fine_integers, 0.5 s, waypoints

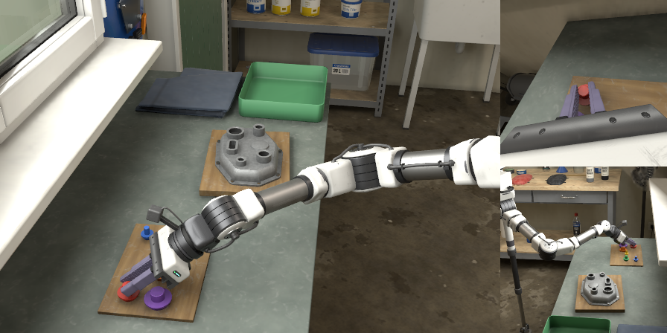R 869 350 40, 64 52 -57, 63 -78 0, 19. Base. Camera 327 957 821, 36 -75 -55, -90 -44 1
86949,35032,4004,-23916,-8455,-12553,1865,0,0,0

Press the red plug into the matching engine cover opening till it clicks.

86962,34946,7887,-23973,-8351,-12576,12,-9,33,0
